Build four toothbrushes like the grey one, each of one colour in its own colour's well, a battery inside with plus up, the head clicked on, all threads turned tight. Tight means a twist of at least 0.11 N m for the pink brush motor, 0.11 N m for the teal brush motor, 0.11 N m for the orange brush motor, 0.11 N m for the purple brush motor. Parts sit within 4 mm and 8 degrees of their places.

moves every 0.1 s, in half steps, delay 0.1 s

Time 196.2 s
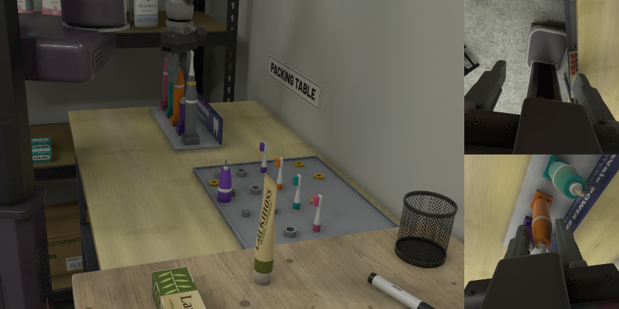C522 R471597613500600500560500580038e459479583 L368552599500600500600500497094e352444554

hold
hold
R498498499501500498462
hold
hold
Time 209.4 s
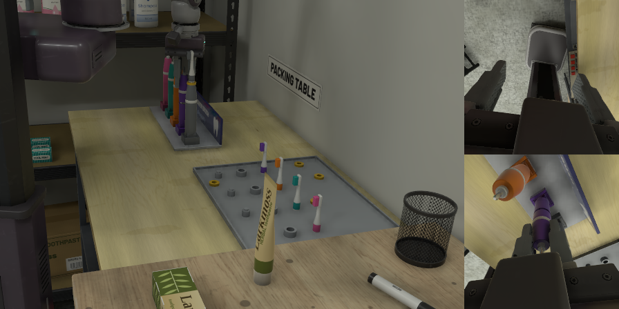C522 R476596597499600500599501486023e466473578 L368552599500600500600500497094e351445554

R502500497498608499500
R502500497501608498500
R500500496499608497500
R500500496498608499500
R500500496499606502500
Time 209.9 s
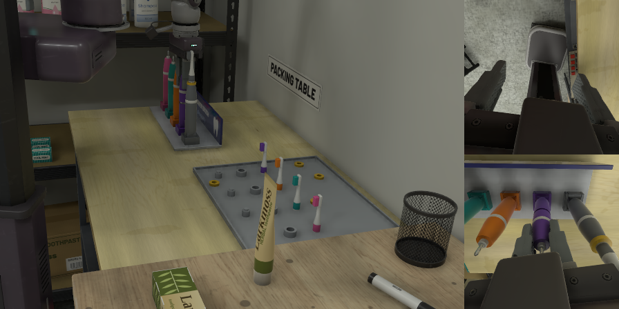C522 R476596597500600501541501409023e466473578 L368552599500600500600500497094e351445554

R500500496499608502500
R499500494497608501500
R498500496498608499500
R498500496499608502500
R498500496499606502500
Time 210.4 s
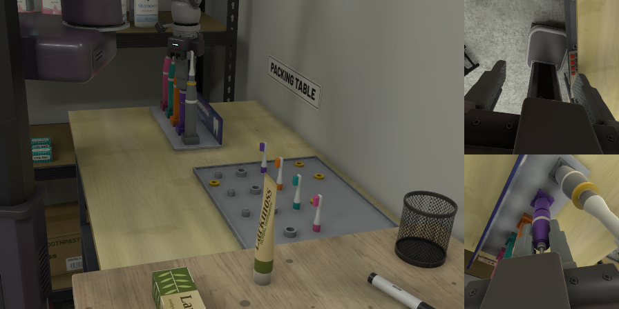C522 R476596597500600500446501416023e466473578 L368552599500600500600500497094e351445554

R498500496499608502500
R498500496499608502500
R498500496499608502500
R498500496500600500500
R497500498500562500500
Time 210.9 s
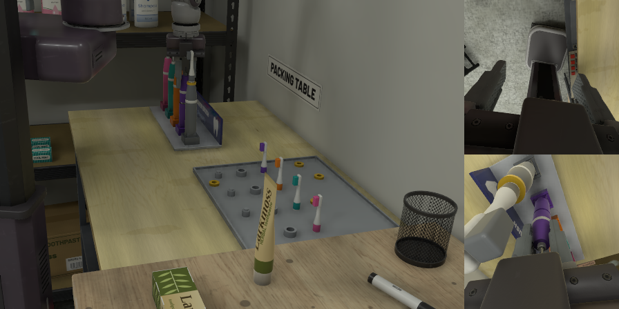C522 R476596597500600500400500500023e466473578 L368552599500600500600500497094e351445554

R497500498500524500500
hold
hold
R499500497501498503515
hold
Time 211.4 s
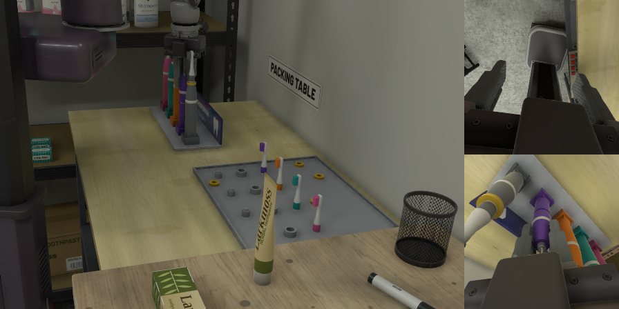C522 R476596597501600500404501528023e466473578 L368552599500600500600500497094e351445554

R498498499500500500500
hold
R498498499500492500500
R498498499500454500500
R499498497500412500500
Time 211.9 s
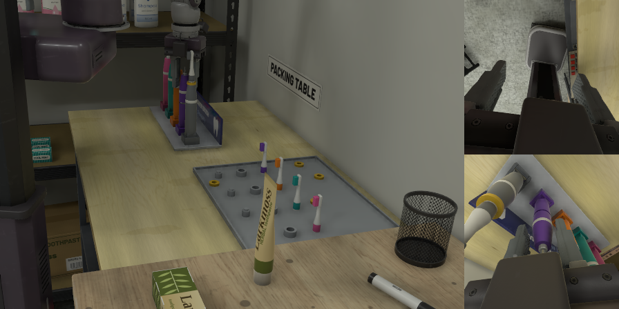C522 R476597597500600500403500525038e466473578 L368552599500600500600500497094e351445554

R499498497500390500500
R499498497500388500500
R498498499501388498500
R498498499501388498500
R498498496500388500500
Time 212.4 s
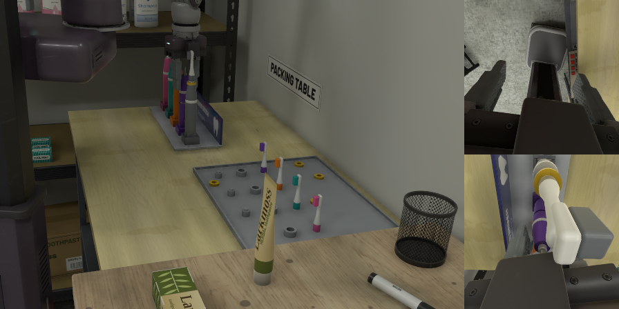C522 R476597597500600500422500437038e466474578 L368552599500600500600500497094e351445554

R499498497500388500500
R499498497500388500500
R498498499500388500500
R498498499500386500500
R498498499500388500500
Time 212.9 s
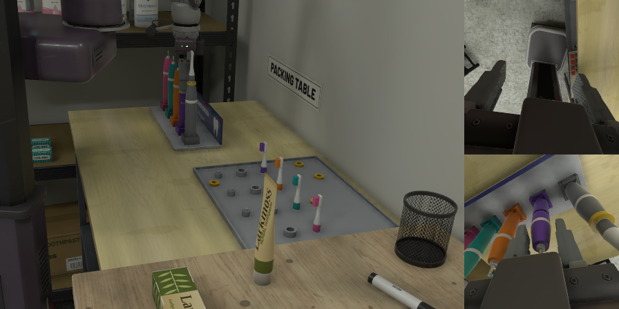C522 R476597597500600500515500401038e466474578 L368552599500600500600500497094e351445554

R499498497499388497500
R499498497501388498500
R498498496500388500500
R498498496498388499500
R498498499499386497500
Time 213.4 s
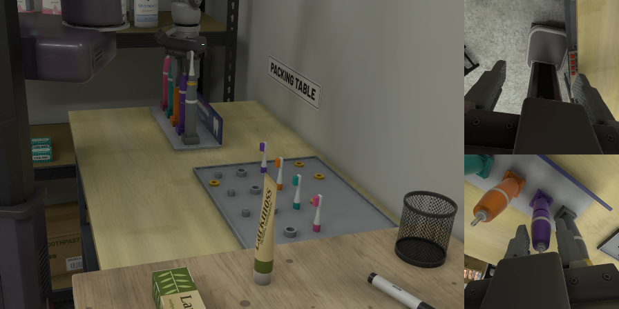C522 R476597597500600500593500463038e466474578 L368552599500600500600500497094e351445554

R498498499500388500500
R499498497500388500500
R499498497500388500500
R498498499501388498500
R498498499501388498500
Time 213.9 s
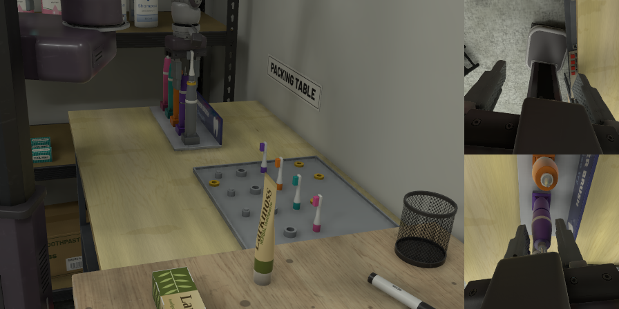C522 R476597597500600500578500562038e466474578 L368552599500600500600500497094e351445554

R499498497500388500500
R498498496500388500500
R499498497501388498500
R498498499501388498500
R498498499500388500500
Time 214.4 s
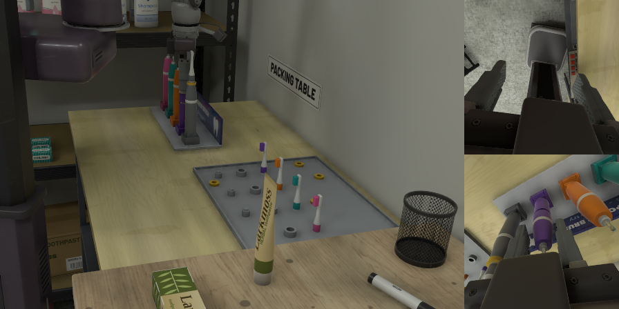C522 R476597597500600500485500599038e466474578 L368552599500600500600500497094e351445554

R499496497500396500500
R499498497501434498500
hold
hold
R499496497500500500462
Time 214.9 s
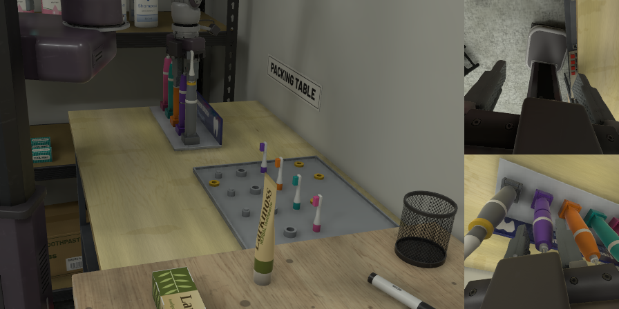C522 R476597597500600500424500565038e466474578 L368552599500600500600500497094e351445554

hold
R497498498
hold
R498498499500508500500
R498498499500548500500
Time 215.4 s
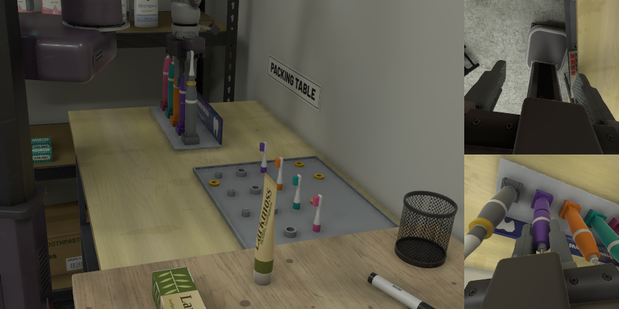C522 R476597597500600500424500565023e465474578 L368552599500600500600500497094e351445554

R499498497502588501500
R499498497502608501500
R498498499500612500500
R498498499500612500500
R498498499502612501500
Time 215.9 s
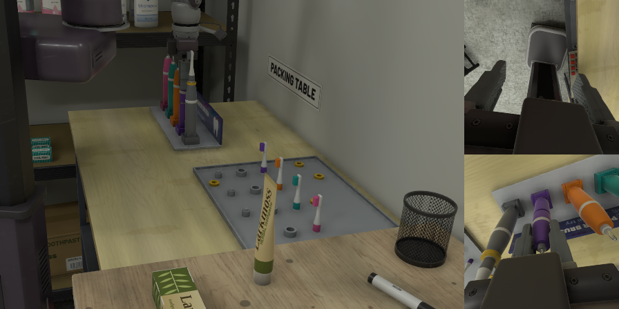C522 R476597597500600499489501599023e466474578 L368552599500600500600500497094e351445554

R498498499502612501500
R498498499500612500500
R498498499501612498500
R499498497501612498500
R501498498500612500500
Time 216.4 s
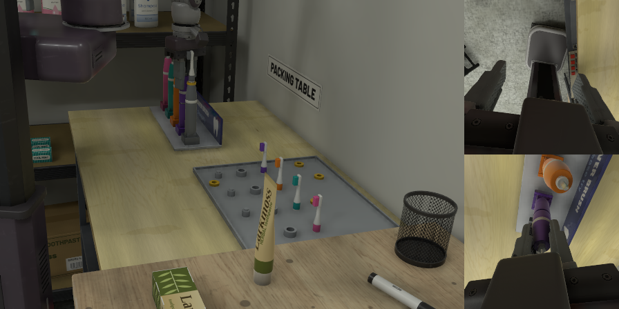C522 R476597597500600499580501559023e466474578 L368552599500600500600500497094e351445554

R501498498500612500500
R501498498501612498500
R499498497501612498500
R499498497500612500500
R499498497500612500500
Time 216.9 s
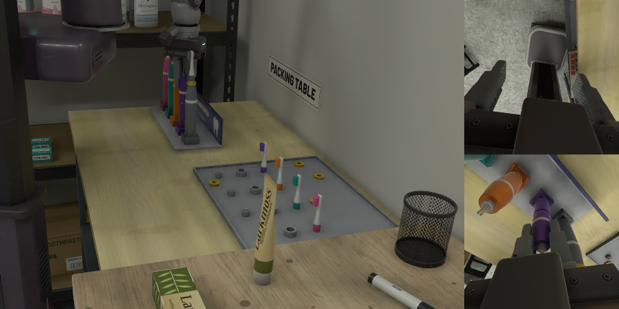C522 R476597597500600500592500461023e466474578 L368552599500600500600500497094e351445554

R499498497500612500500
R499498497498612499500
R499498497498612499500
R500498496500612500500
R499498494500612500500
